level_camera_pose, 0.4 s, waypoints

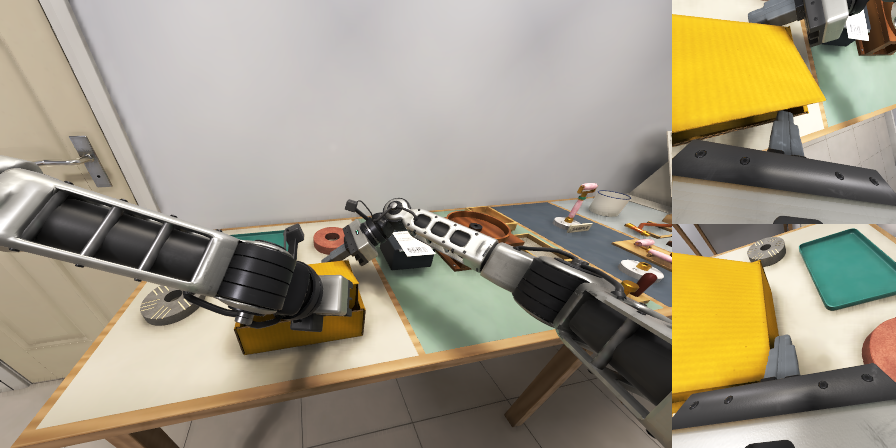R -21 362 436, -80 59 -11, -14 0 99, 0. L -2 322 271, 36 79 50, 93 -26 -25, 0. Base. Camera 430, 0 50 87, 100 0 0
R495591359420559489486500599000 L499581318536579550593474475000 B500500500

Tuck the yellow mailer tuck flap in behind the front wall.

R495591359420559489486500599004 L498576315536579550593474475000
